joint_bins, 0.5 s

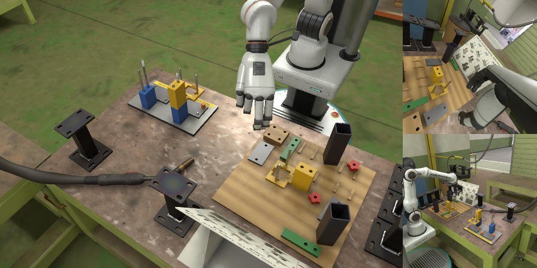R joints 5 2 111 19 47 -69, 606 43 254, 0 -3 -100, 85 53 -2, 74, tips 21 19 176, 33 114 178, 9 114 178, -14 57 94, -30 56 84. Torso joints 341. Base. Camera 1274 324 981, -52 -40 -76, -57 82 -5

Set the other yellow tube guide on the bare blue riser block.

108 157 106 142 159 56 137 128 128 128 128 128 128 128 128 128 128 128 128 128 128 128 128 128 128 128
